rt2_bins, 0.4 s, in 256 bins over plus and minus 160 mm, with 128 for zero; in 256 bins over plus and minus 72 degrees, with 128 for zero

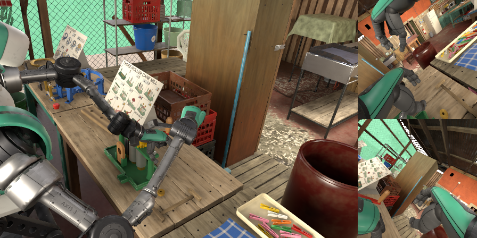R 599 -178 313, 47 39 -79, 61 50 61, 36, tips 15 21 124, 23 72 126, 7 72 125, -10 40 66, -21 39 60. L 515 -149 183, 26 -14 -95, -93 22 -29, 46, tips 15 -16 124, 23 -78 126, 7 -77 125, -10 -41 66, -21 -39 60. Base. Camera -6 -839 840, 56 67 -49, 79 -61 8

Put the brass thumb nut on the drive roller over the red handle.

0 128 128 128 128 128 128 159 128 128 128 128 128 128 128 128 128 128 128 128 128 128 128 124 126 59 139 150 129 133 128 128 128 128 128 128 128 128 128 128 128 128 128 128 128 128 128 128
